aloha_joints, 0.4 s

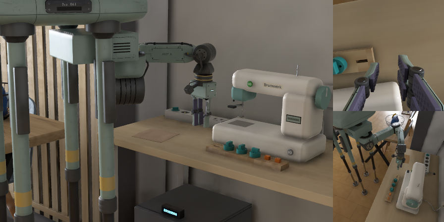R joints -78 97 80 131 -101 -94 -64, 575 76 100, 0 1 -100, -18 98 1, 30. Torso joints 601. Base. Camera -487 -1468 589, 49 84 -24, 86 -51 1
[-1.365, 1.687, 1.392, 2.284, -1.766, -1.634, -1.113, 0.25, 0.601, 0.000, 0.000, 0.000]

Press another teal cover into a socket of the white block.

[-1.093, 1.728, 1.441, 2.217, -1.770, -1.583, -1.420, 0.25, 0.601, 0.000, 0.000, 0.000]
